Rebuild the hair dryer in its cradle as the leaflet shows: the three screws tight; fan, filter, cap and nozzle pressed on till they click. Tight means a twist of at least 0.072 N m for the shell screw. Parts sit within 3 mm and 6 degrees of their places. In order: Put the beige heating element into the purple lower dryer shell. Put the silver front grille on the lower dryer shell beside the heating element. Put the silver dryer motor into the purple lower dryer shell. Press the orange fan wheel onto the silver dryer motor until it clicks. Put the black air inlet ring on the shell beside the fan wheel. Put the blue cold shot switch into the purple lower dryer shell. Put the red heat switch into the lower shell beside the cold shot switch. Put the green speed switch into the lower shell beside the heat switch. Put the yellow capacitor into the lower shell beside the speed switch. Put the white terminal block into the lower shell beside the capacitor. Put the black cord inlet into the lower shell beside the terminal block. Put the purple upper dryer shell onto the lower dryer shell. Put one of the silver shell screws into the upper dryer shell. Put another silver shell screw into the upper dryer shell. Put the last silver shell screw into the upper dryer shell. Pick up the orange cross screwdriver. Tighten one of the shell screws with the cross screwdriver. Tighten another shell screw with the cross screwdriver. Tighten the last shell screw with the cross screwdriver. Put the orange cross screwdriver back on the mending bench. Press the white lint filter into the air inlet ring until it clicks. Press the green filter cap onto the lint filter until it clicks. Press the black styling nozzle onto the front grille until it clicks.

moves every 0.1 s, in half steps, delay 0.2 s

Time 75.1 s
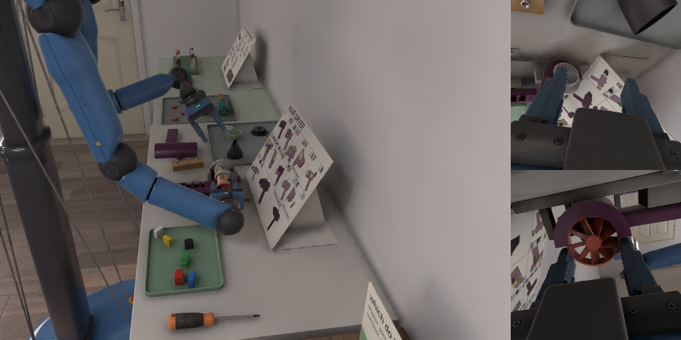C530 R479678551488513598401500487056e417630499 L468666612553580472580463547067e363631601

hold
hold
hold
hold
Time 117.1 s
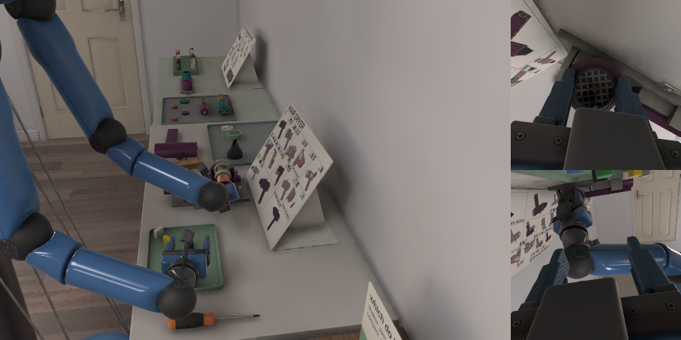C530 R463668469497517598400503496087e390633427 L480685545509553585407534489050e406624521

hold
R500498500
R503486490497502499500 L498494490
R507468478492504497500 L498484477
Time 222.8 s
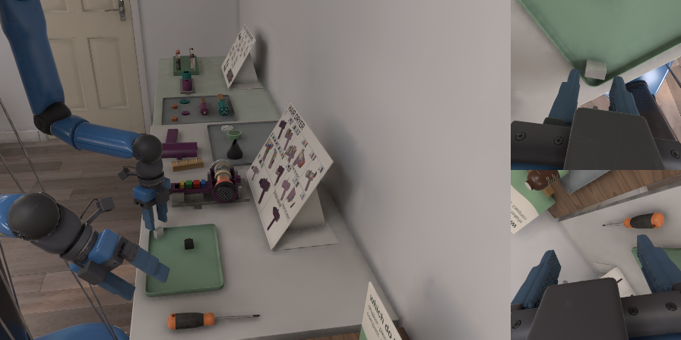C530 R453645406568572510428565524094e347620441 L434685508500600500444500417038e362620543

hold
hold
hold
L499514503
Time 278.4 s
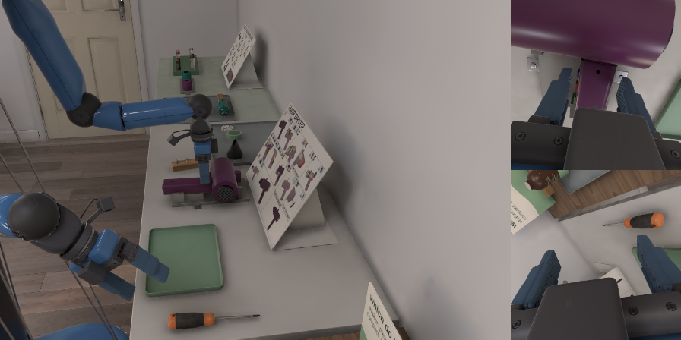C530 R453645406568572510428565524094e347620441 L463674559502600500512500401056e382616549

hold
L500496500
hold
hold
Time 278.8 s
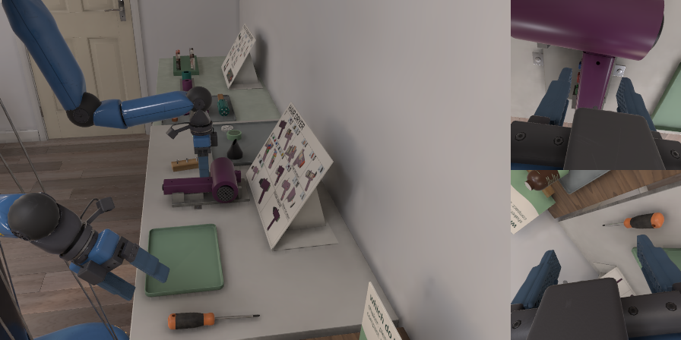C530 R453645406568572510428565524094e347620441 L463671559501600500512500401056e383616549

L500500500
hold
hold
L488504520498498501465
L474510544498494501500
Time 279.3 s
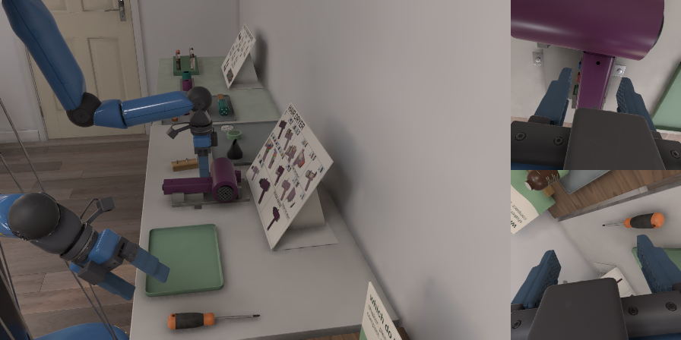C530 R453645406568572510428565524094e347620441 L463671559501600500512500401056e383616549

L459516567500492500500
L451520583500492500500
L445522592500490500500
L446522594503488501500
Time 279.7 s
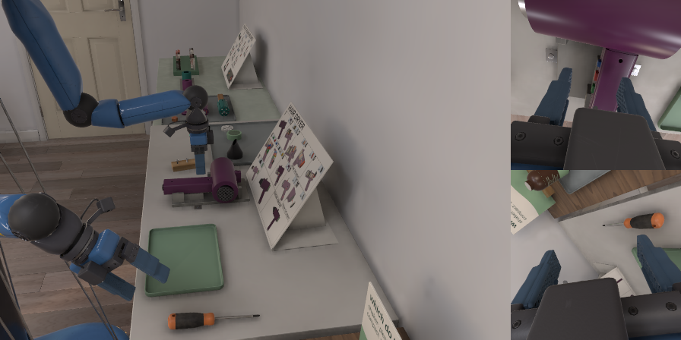C530 R453645406568572510428565524094e347620441 L456673569501600500517499401046e377618551

L444524594503488501500
L445522592501490502500
L448522588501490502500
L452520583503490501500
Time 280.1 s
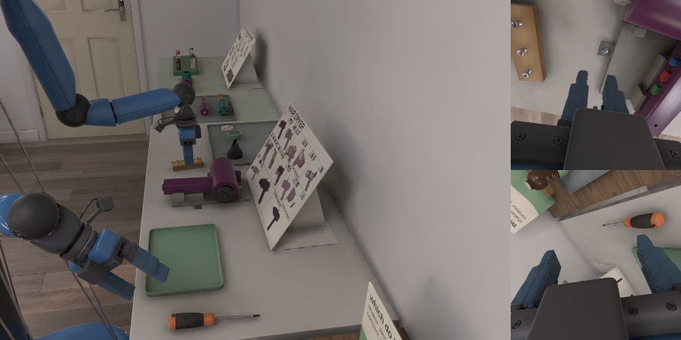C530 R453645406569572510428565524094e347620441 L444679590501600499525499403021e372619555

L460514564503492501500
L474510544500494500500
L487504522
hold
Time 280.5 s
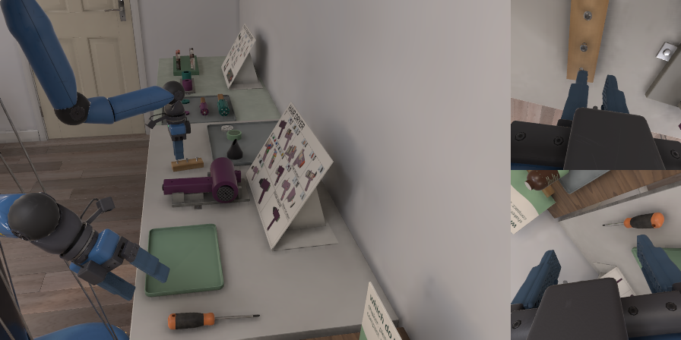C530 R453644406569572510428565524094e347620441 L434683606500600500531500405021e371618558

hold
hold
hold
L500500500
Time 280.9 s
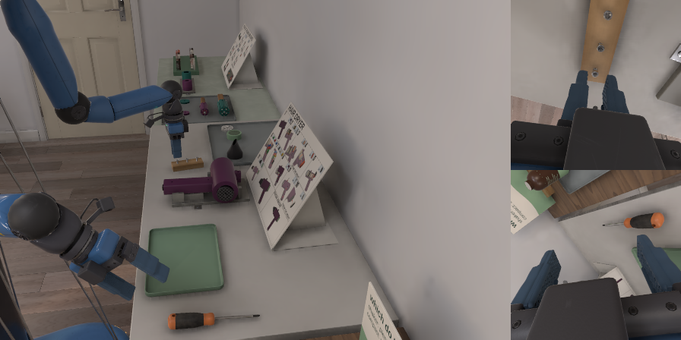C530 R453645406568572510428565524094e347620441 L433683608500600499532499405021e371618558

hold
hold
hold
hold
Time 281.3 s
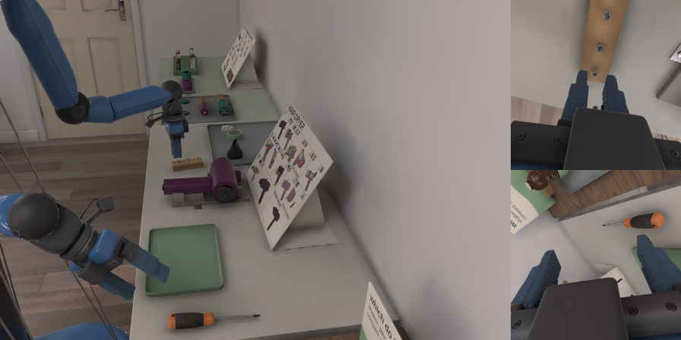C530 R453645406568572510428565524094e347620441 L433683608500600499532499405021e371618558

L500500500
hold
hold
hold
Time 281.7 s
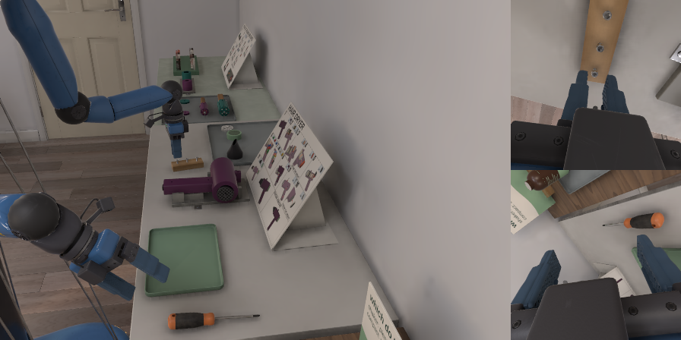C530 R453645406568572510428565524094e347620441 L434683607500600500532499405021e371618558

hold
hold
hold
hold
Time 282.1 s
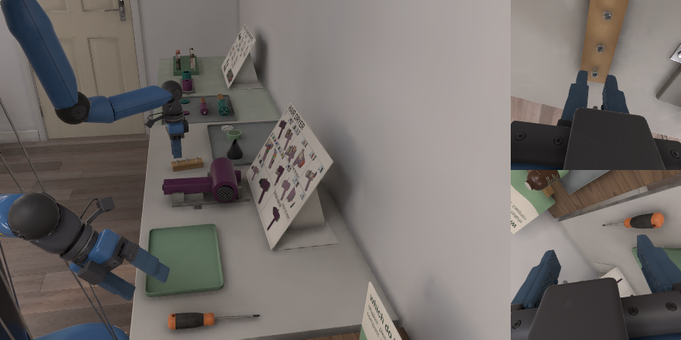C530 R453645406568572510428565524094e347620441 L434683608500600500532499405021e371618558

hold
hold
hold
hold
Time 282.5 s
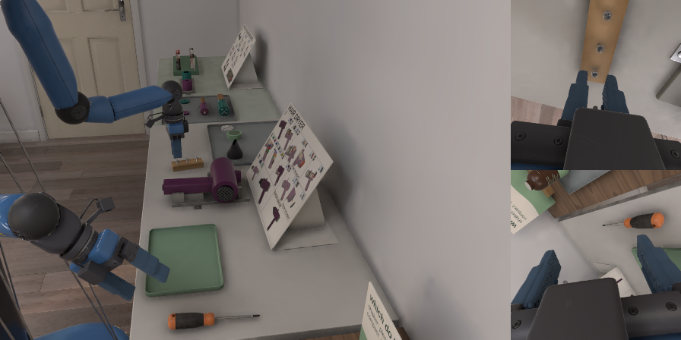C530 R453645406568572510428565524094e347620441 L434683608500600500532499405021e371618558

hold
hold
hold
hold
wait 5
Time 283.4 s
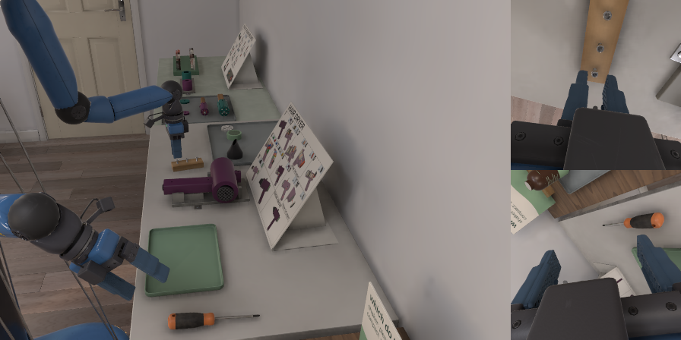C530 R453645406568572510428565524094e347620441 L434683607500600500532499405021e371618558

hold
hold
hold
hold
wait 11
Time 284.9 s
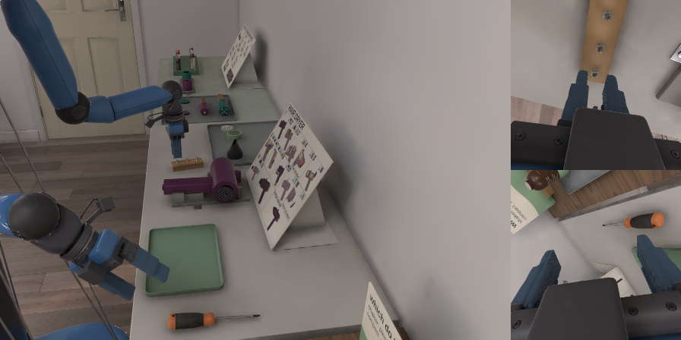C530 R453645406568572510428565524094e347620441 L434683608500600500532499405021e371618558

hold
hold
hold
hold
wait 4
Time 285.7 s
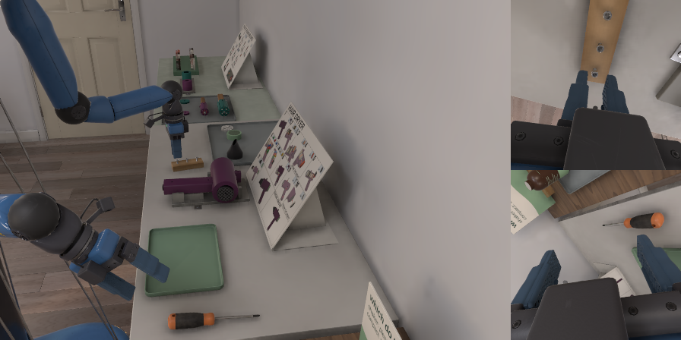C530 R453645406568572510428565524094e347620441 L434683608500600500532499405021e371618558

hold
hold
hold
hold
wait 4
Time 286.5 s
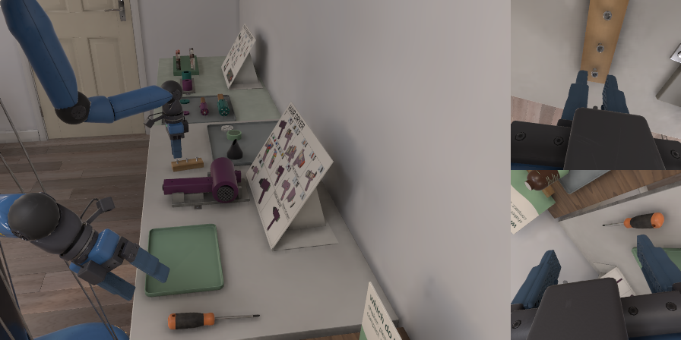C530 R453645406568572510428565524094e347620441 L434683608500600500532499405021e371618558

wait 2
L500514500
L501528502500502500500
L501528502
L498520501
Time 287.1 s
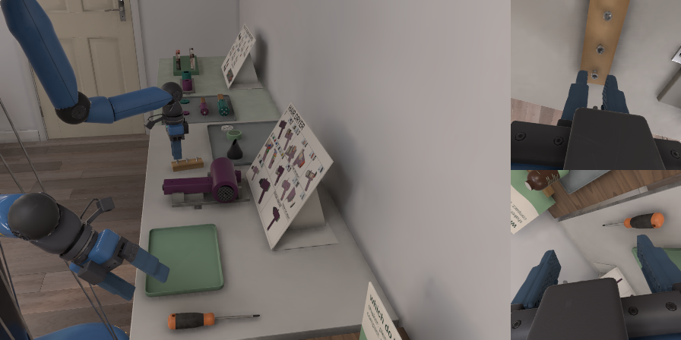C530 R453645406568572510428565524094e347620441 L434686608500600499531499405021e372618558

L498510501
hold
hold
hold
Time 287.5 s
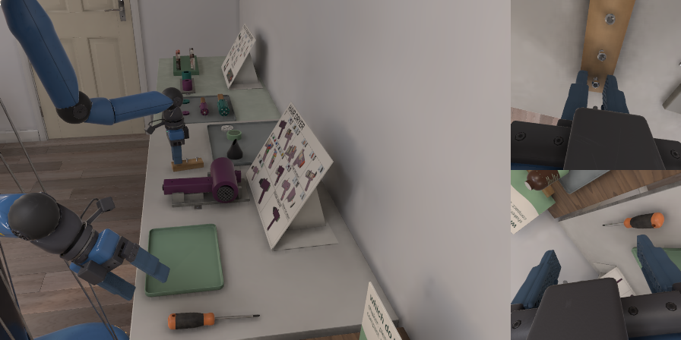C530 R453645406568572510428565524094e347620441 L433689608500600499531499405021e372618558

hold
hold
hold
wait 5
L500500500
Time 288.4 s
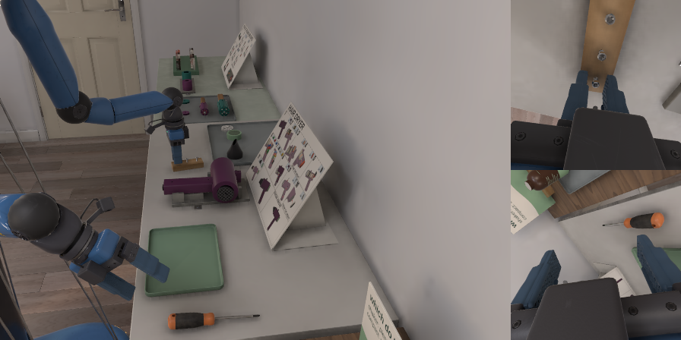C530 R453645406568572510428565524094e347620441 L433689608500600499531499405021e372618558

hold
hold
L500500500500500500479
hold
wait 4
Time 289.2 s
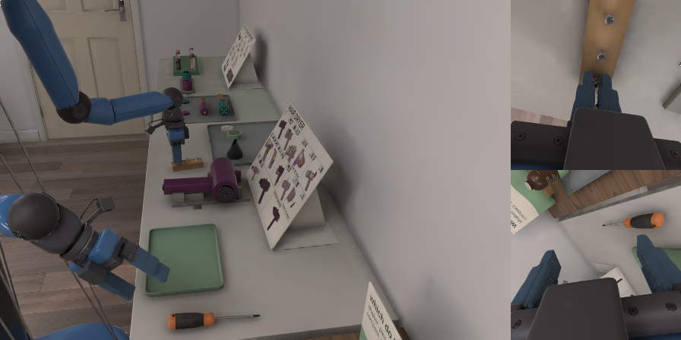C530 R453645406568572510428565524094e347620441 L434689608500600499531499405008e372618558

L500492500
L499472498
L499452492
L501438476500502500500
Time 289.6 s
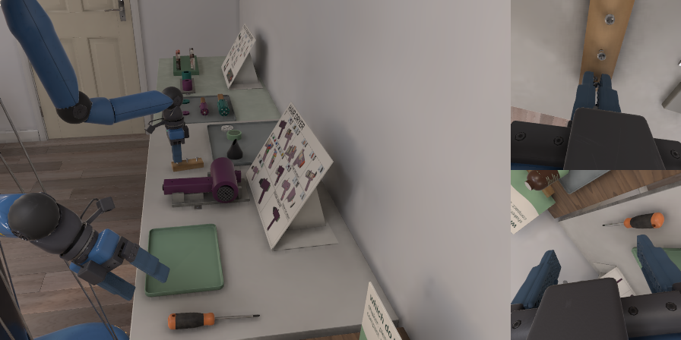C530 R453645406568572510428565524094e347620441 L434686608500600500531500405008e371618558

L504432454500506500500
L505436430498508501500
L509446411498510501500
L509460400498510501500
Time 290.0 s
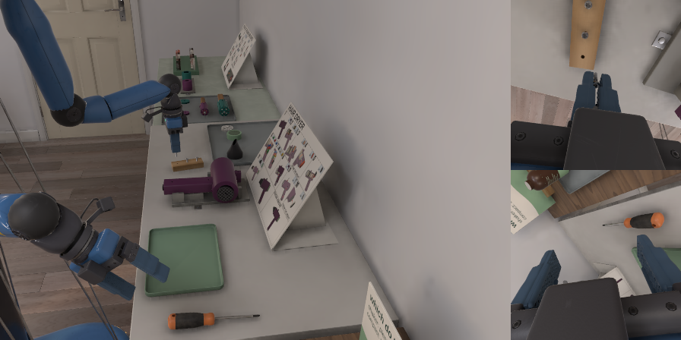C530 R453645406568572510428565524094e347620441 L434672598501600500528500404008e368619554

L509472396498510501500
L509482396498512501500
L509492396498512501500
L509508400498510501500
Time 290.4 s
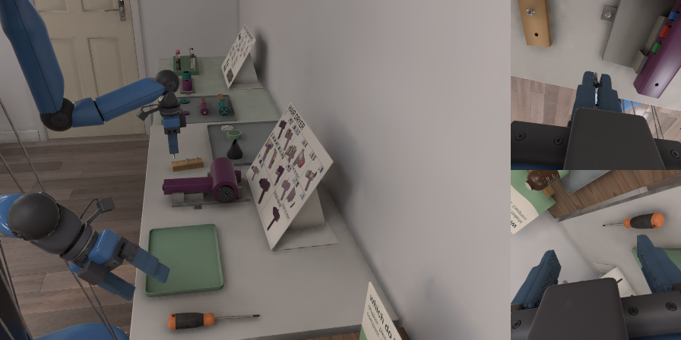C530 R453645406568572510428565524094e347620441 L437665576500600500520500402008e363620548

L508520414498508501500
L505522436497506499500
L504518460497504499500
L501512480
